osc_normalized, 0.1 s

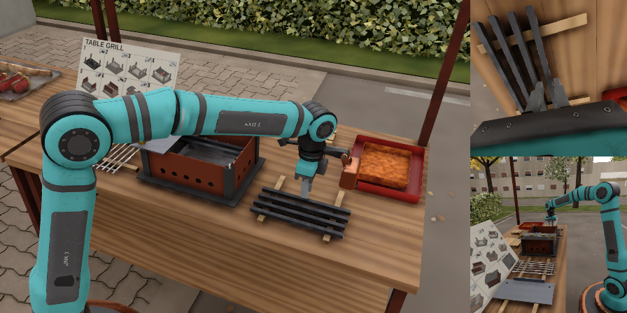R 681 -316 57, 0 0 -100, 96 26 0, 20. Base. Camera -106 -711 796, 62 52 -59, 64 -77 0

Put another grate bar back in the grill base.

[-0.002, 0.001, -0.036, 0.000, 0.000, 0.000, 0.63, 0.000, 0.000, 0.000]
